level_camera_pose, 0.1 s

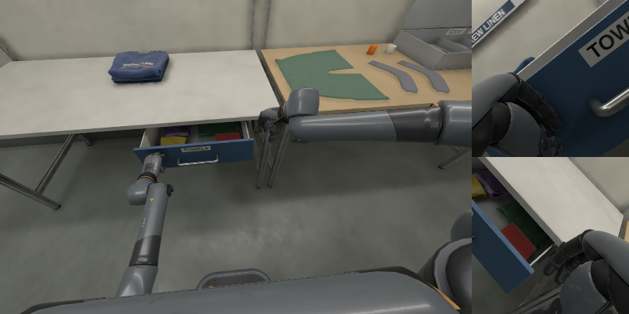R 115 464 472, 0 100 1, -38 -1 93, 44, tips 17 16 124, 26 77 124, 6 77 124, -15 77 121. L -331 655 474, -5 80 59, 9 60 -80, 8, tips 16 -35 124, 25 -59 124, 6 -60 125, -14 -60 121. Base. Head -5 52. Camera 1369, 0 79 62, 100 0 0
R529616368500600501462499593044t500500500i500500500m500500500r500500500 L417664369495580559509560420008t500500500i500500500m500500500r500500500 B500500500 E500500

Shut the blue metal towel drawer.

Rt500499500r500501500 L417663374495579560509561421010m500495502
